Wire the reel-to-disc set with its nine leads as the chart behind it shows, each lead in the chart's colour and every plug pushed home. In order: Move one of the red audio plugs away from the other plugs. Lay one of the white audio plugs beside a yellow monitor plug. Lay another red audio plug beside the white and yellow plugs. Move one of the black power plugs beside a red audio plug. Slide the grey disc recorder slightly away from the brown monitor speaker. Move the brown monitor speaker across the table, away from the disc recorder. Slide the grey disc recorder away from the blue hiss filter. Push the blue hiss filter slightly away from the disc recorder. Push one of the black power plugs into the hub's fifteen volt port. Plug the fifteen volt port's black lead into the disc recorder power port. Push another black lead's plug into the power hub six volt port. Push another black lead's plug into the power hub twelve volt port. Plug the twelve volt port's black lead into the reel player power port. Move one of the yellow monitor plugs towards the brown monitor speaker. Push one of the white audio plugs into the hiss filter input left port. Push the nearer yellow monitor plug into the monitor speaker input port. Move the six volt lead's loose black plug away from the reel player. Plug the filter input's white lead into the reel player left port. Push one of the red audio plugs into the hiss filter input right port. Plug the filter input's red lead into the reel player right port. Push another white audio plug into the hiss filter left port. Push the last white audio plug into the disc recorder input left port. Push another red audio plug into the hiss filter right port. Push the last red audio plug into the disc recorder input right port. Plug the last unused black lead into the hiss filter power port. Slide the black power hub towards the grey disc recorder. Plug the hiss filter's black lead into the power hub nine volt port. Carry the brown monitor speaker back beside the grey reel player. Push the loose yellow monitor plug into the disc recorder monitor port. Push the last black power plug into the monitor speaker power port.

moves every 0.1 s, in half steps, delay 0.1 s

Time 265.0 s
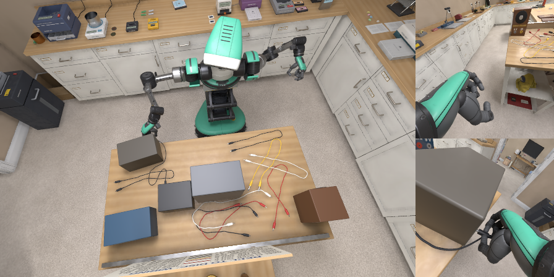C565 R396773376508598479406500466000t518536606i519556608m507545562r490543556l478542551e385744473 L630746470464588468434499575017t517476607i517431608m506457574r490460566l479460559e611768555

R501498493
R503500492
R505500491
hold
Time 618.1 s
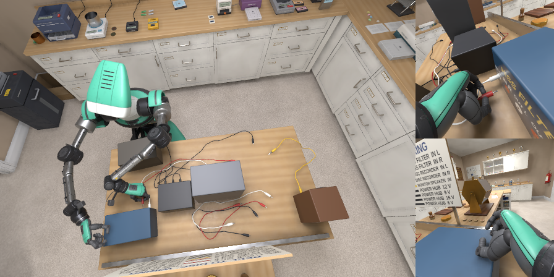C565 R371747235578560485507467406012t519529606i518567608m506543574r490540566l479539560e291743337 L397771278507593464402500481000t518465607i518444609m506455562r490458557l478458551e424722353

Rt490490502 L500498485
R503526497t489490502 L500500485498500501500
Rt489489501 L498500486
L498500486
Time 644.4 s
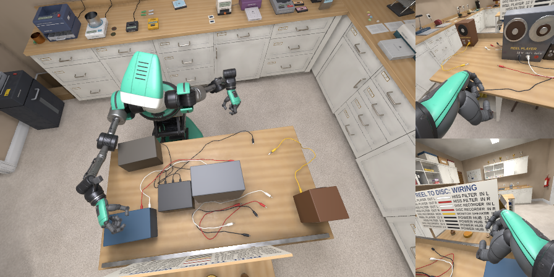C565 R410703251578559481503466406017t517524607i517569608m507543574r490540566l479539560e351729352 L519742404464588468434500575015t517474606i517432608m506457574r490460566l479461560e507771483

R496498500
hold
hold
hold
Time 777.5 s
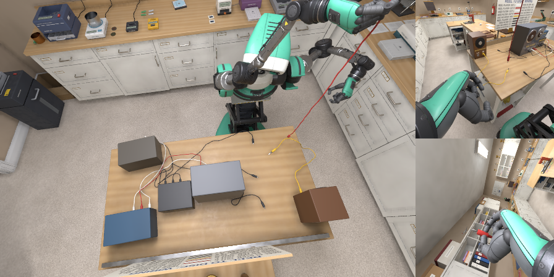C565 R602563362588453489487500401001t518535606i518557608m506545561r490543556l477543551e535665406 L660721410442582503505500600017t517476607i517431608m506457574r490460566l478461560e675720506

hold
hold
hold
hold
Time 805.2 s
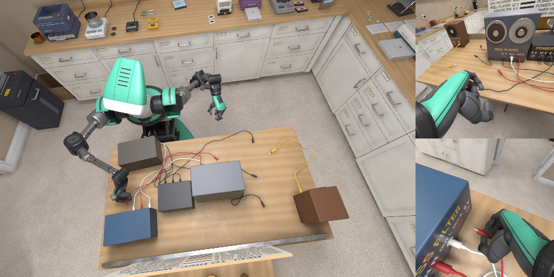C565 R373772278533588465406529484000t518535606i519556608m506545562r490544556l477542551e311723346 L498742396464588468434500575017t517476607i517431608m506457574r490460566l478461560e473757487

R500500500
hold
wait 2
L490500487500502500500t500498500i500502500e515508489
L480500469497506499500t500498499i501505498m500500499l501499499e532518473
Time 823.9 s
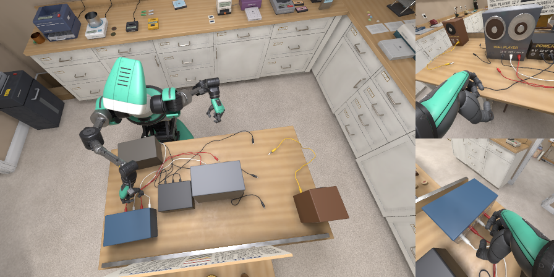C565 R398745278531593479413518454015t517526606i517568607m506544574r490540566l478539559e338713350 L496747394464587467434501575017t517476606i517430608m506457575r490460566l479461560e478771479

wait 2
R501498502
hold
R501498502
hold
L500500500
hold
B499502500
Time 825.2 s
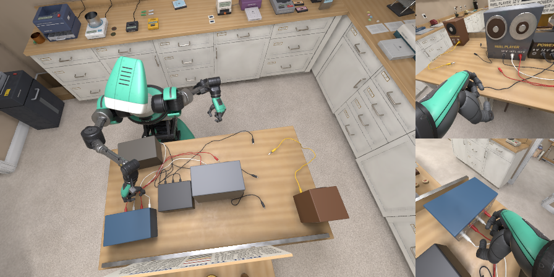C565 R400745280531593479413518454015t517526606i517568607m506544574r490540566l478539559e340713351 L498747396464587467434501575017t517476606i517430608m506457575r490460566l479461560e480771481

B483525500
B480529500
B478532500
B475535500
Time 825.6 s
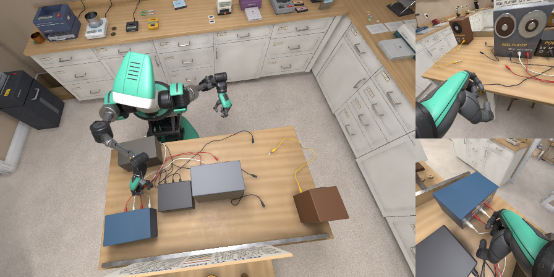C565 R410745289531593479413518454015t517526606i517568607m506544574r490540566l478539559e349713359 L508747405464587467434501575017t517476606i517430608m506457575r490460566l479461560e489771489

B473539500
B471542500
B471543500
B470544500
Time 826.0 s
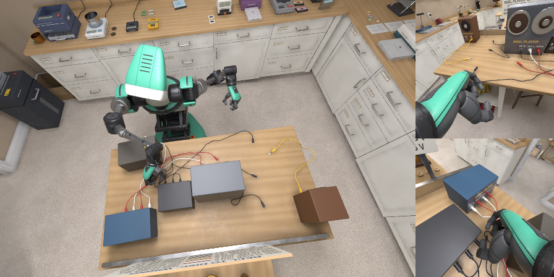C565 R428745304531593479413518454015t517526606i517568607m506544574r490540566l478539559e368713375 L526747420464587467434501575017t517476606i517430608m506457575r490460566l479461560e508771505

B469545501
B469545501
B469544500
B470544500
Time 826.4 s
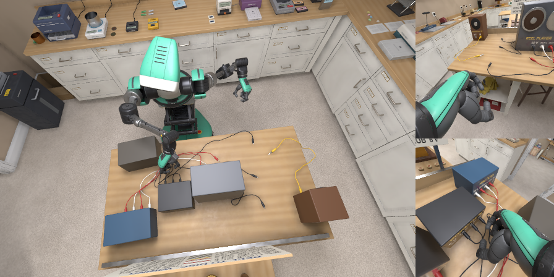C565 R445745319531593479413518454015t517526606i517568607m506544574r490540566l478539559e385713390 L543747435464587467434501575017t517476606i517430608m506457575r490460566l479461560e525771520

B471542500
B473540500
B474537500
B477534500
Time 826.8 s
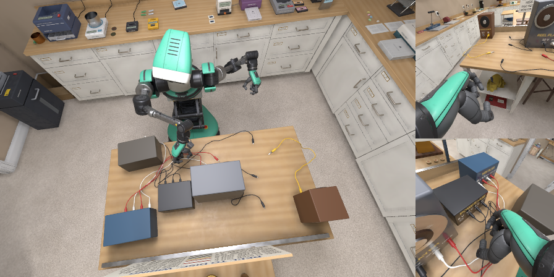C565 R459745330531593479413518454015t517526606i517568607m506544574r490540566l478539559e397713401 L557747447464587467434501575017t517476606i517430608m506457575r490460566l479461560e537771530

B479530500
B482526500
B485521500
B489517500
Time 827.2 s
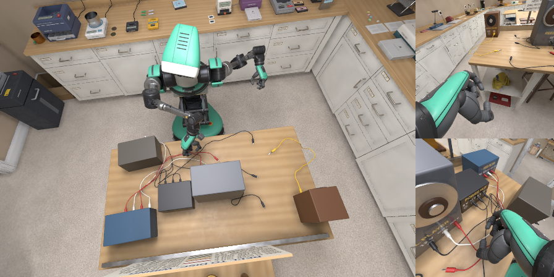C565 R471745341531593478413518454015t517526606i517568607m506544574r490540566l478539559e411713412 L569748458464587467434501575017t517476606i517430608m506457575r490460566l479461560e551771542

B492512500
B495507500
hold
hold
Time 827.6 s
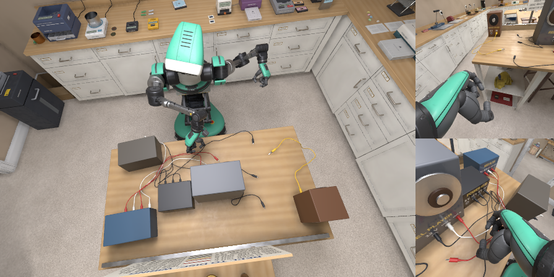C565 R474745344531593479413518454015t517526606i517568607m506544574r490540566l478539559e414713415 L572748460464587467434501575017t517476606i517430608m506457575r490460566l479461560e554771545

hold
hold
hold
hold
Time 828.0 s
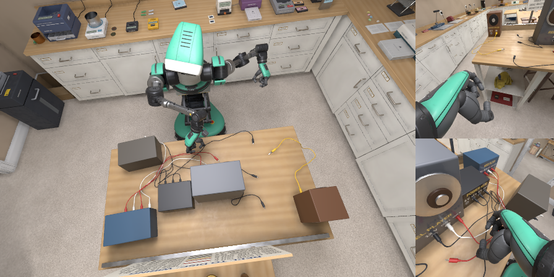C565 R474745343531593479413518454015t517526606i517568607m506544574r490540566l478539559e414713415 L572747460464587467434501575017t517476606i517430608m506457575r490460566l479461560e554771545

hold
R511510500498496501500
R526522500495492502500
R545542502489486505500
R558558503483480505500
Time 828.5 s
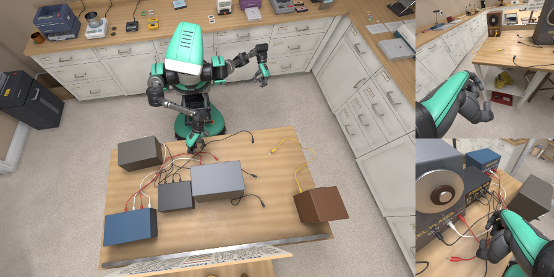C565 R476747343531593478414517451015t517526606i517568607m506544574r490540566l478539559e415714415 L572747460464587467434501575017t517476606i517430608m506457575r490460566l479461560e554771545

R562570508480476504500
R559576509482476504500
R552576508483480501500e506546484
R545570504485484500500e506556484
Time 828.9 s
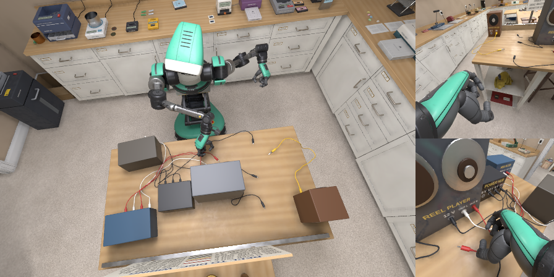C565 R489761344531591471423507437015t517526606i517568607m506544574r490540566l478539559e417719413 L572747460464587467434501575017t517476606i517430608m506457575r490460566l479461560e554771545

R530552500491488500500e505550487
R516532497496494500500e506532493
R505514498e503516497
hold
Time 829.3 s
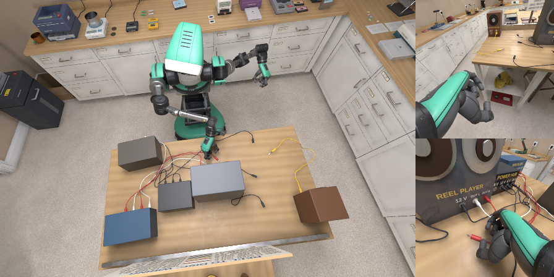C565 R496772345534589468429502430015t517526606i517568607m506544574r490540566l478539559e419729411 L572747460464587467434501575017t517476606i517430608m506457575r490460566l479461560e554771545

R500500500
hold
R500500500
R503506497
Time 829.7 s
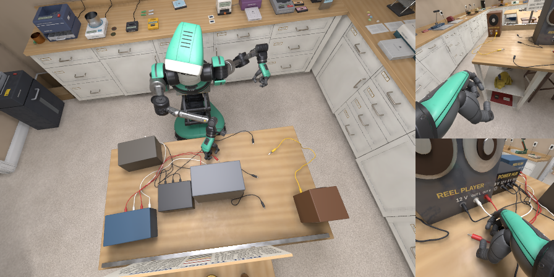C565 R496773344534588468429502430015t517526606i517568607m506544574r490540566l478539559e419730410 L572747460464587467434501575017t517476606i517430608m506457575r490460566l479461560e554771545

R507514495e506518499
R508522494e512530497
R509528492e510536498
R509528492e511534500
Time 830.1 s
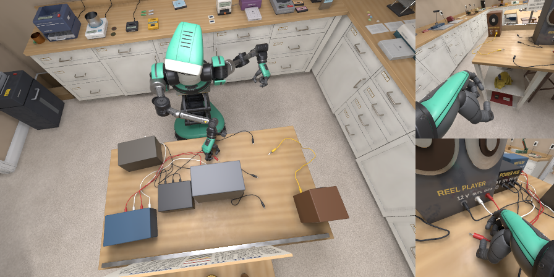C565 R497775343534588468429502430015t517526606i517568607m506544574r490540566l478539559e421733410 L572747460464587467434501575017t517476606i517430608m506457575r490460566l479461560e554771545

R507524495e506528499
R503516497
R502512499
R502504499
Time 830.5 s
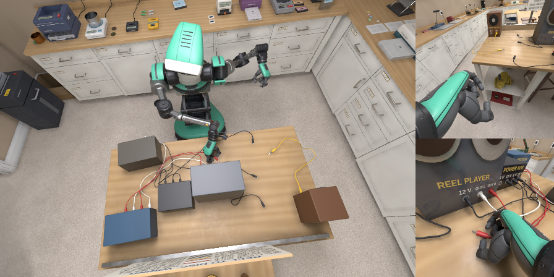C565 R499780342534588468429502430015t517526606i517568607m506544574r490540566l478539559e422739410 L572747460464587467434501575017t517476606i517430608m506457575r490460566l479461560e554771545

R502504499500498500500
Ri499500501
hold
Rt500502500i500498501
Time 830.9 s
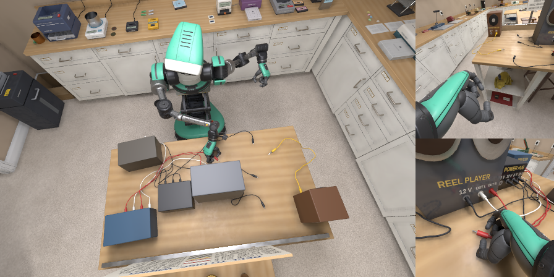C565 R499781342534588468429501429015t517526606i517567607m506544574r490540566l478539559e422739410 L572747460464587467434501575017t517476606i517430608m506457575r490460566l479461560e554771545

R500502500t500505501i500496501
R501498502
R503498501i500495500
Rt500502500i500495500
Ri500495500
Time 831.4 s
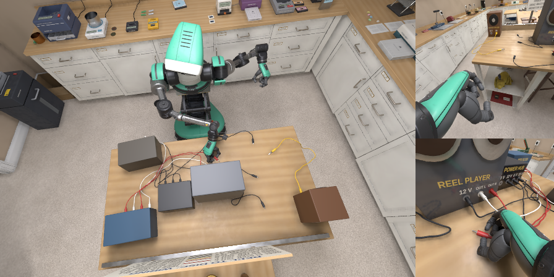C565 R499780342534588468429502429008t517531607i518564608m506544574r490540566l478539559e422739410 L572747460464587467434501575017t517476606i517430608m506457575r490460566l479461560e554771545

Rt500502499i500495500
Rt500503500i500495500
Rt500503500i500495500
R500494500t501503498i501496498
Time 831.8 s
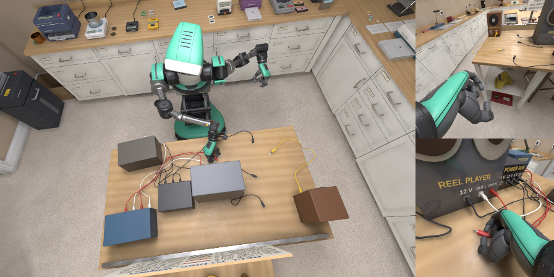C565 R499780342534588468429502429003t517533607i518558608m506544574r490540566l478539559e423739410 L572747460464587467434501575017t517476606i517430608m506457575r490460566l479461560e554771545

R500488500t502513492i503488491m500500498r500500498l501500498
R498476501499500498500t503521486i505481485m500500497r500500497
R492464501497500497500t503523485i505479484m500500497l501500497
R477446503492498491500t503524485i505478484m500500497r500500497
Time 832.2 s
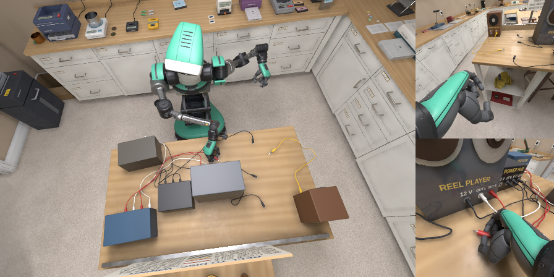C565 R499778342535588468429502429001t518535605i519557607m506544572r490540564l479539558e422738410 L572747460464587467434501575017t517476606i517430608m506457575r490460566l479461560e554771545

R460430504485494485500t502520488i504480487m500500497r500500497l501500498
R445416504480492480500t502516491i504484490m500500497l500500498e399468490
R437408506479490477500t502517490i504483489m500500497r500500497l500500498e389470496
R434402505477490473500t502519488i504481487m500500497l500500498e388478503
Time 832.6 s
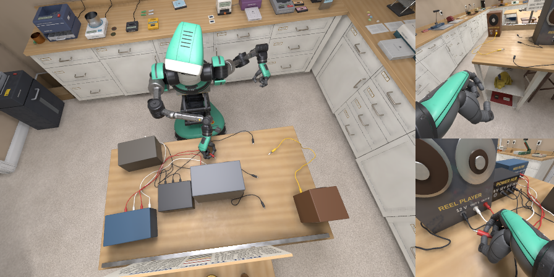C565 R492764342544581461432502427000t518535606i519556608m506544568r490540561l479540555e408733408 L572747460464587467434501575017t517476606i517430608m506457575r490460566l479461560e554771545

R433404506477490473500t503521486i505479484m500500497r500501497l500501498e393488510
R434404503478492475500t503523484i505477482m500500497l500501498e402492517
R434404498480494474500l500501498e411494521
R435404496481494476500m500501498r499501499e419494525
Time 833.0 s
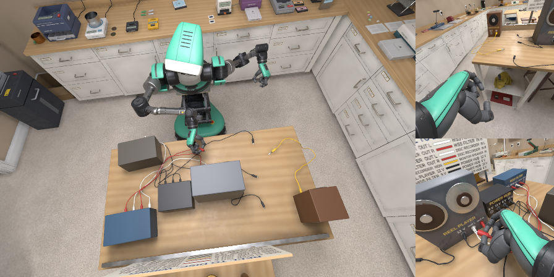C565 R477741343562561452438502422000t518535606i519556608m506544564r491541557l479541552e382729411 L572747460464587467434501575017t517476606i517430608m506457575r490460566l479461560e554771545

R434404494481496476500t502520487i504480485r499501499l500501499e429492527
R436406493481496478500t502516491i503484489m500501498r499501498l500501498
R436402493483496477500t501511494i502487492m500501498r500501498
R434406494483496477500t501510494i502488492m500501499r500501499l500501499
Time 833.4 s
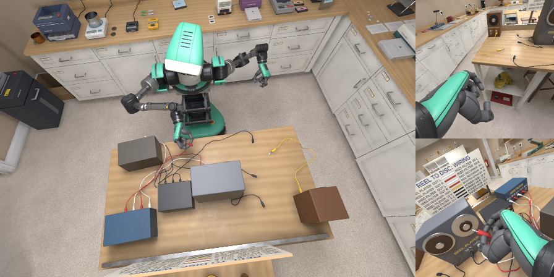C565 R466723342572545447440502420000t518535606i519556608m506545562r490542556l478542551e371728415 L572747460464587467434501575017t517476606i517430608m506457575r490460566l479461560e554771545

R433404492482496475500r500501500e453500527
R435404491482496475500t501512493i500487492m500500501l500500501e459496527
R436404493482496475500t502511494i500489493e465498524
R434406494483498477500e470498522
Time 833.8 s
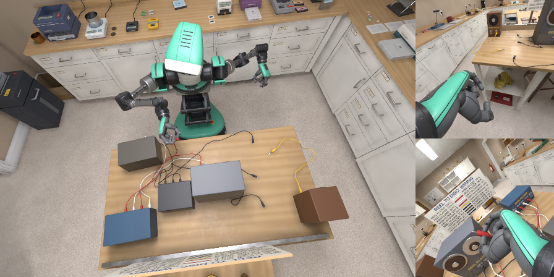C565 R453702340580525445443502418002t517534606i521556608m506546562r490543555l478542550e361728420 L572747460464587467434501575017t517476606i517430608m506457575r490460566l479461560e554771545

R433406492483498477500e474498520
R429410492484498479500
R421418489487500480500t503513493i498488492
R414422488488504481500t503512494i498489493
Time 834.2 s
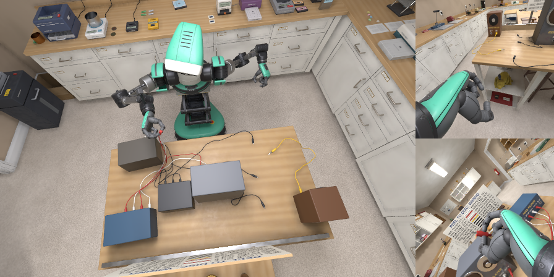C565 R439682338583506445445502417002t517534607i524556608m506546562r490543556l478542551e356728424 L572747460464587467434501575017t517476606i517430608m506457575r490460566l479461560e554771545

R411426487488506483500e483494516
R411428487489504485500i502490494e485492515
R411428487489504485500e492492512
R411430487489506485500e495492509
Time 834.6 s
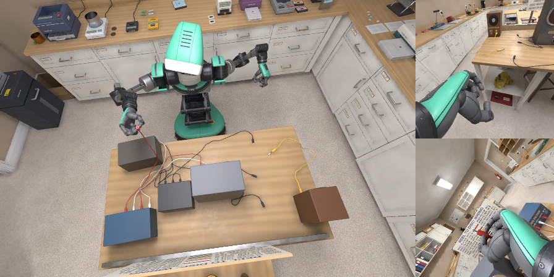C565 R421665335582491443443502418002t518534606i519556608m506546562r490543556l478542551e352727428 L572747460464587467434501575017t517476606i517430608m506457575r490460566l479461560e554771545

R410430485489506485500e499488507
R411426487489506485500
R409432487489506485500t502514492i503487492
R406444489490508487500t502516490i503485490
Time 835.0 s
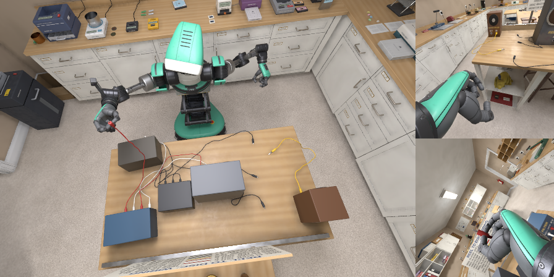C565 R402650331578478441440502420001t518535606i519556608m506546562r490543556l478542551e352724429 L572747460464587467434501575017t517476606i517430608m506457575r490460566l479461560e554771545

R399460490493510490500t503519489i504483488
R392480493495512493500t503521487i505481486e489492514
R387496497497514497500t502517490i503484489
R384508499499516498500t501513493i502488492m500500499r500501499l500500499
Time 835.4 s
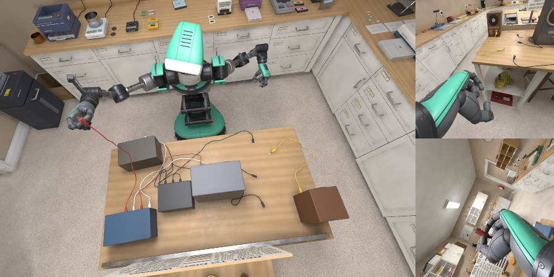C565 R381641329572470438436502424001t519535606i519556608m506546562r490543556l478542551e352722430 L572747460464587467434501575017t517476606i517430608m506457575r490460566l479461560e554771545

R385510498500516500500t501511494i502489493
R385512498500516500500m500499500l501500500
R394510498500514500500m500500501
R432506499
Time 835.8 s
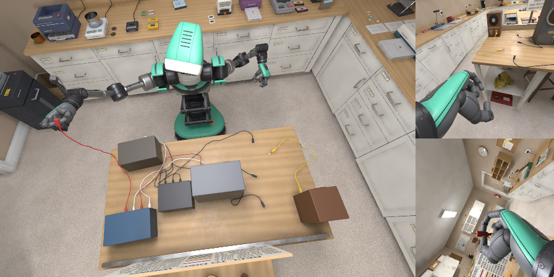C565 R354643328564469430427501432000t516535606i527554607m506545562r490544555l478542550e349723433 L572747460464587467434501575017t517476606i517430608m506457575r490460566l479461560e554771545

R476502500500504500500t505512494i495490494r500500501
Rt505513493i495489493
Rt505512493i497489493
R500498500i502490494
